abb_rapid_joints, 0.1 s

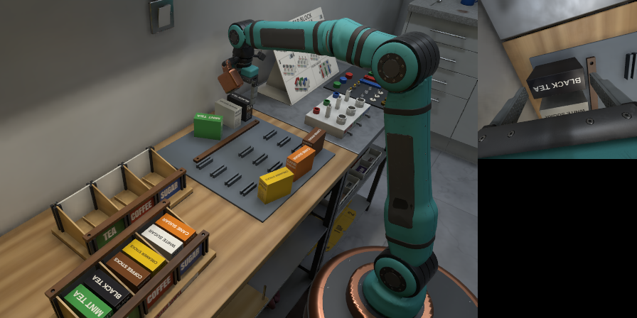R joints 8 15 91 0 74 -99, 791 -102 94, 0 1 -100, -100 -1 0, 104. Camera 20 881 780, 48 -62 -62, -77 -64 5
MoveAbsJ [8.0,14.6,90.9,0.3,74.5,-98.6], vmax, fine, tool0;
g_MoveTo 103.9;

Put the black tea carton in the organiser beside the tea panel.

MoveAbsJ [8.0,14.6,91.6,0.1,73.6,-98.5], vmax, fine, tool0;
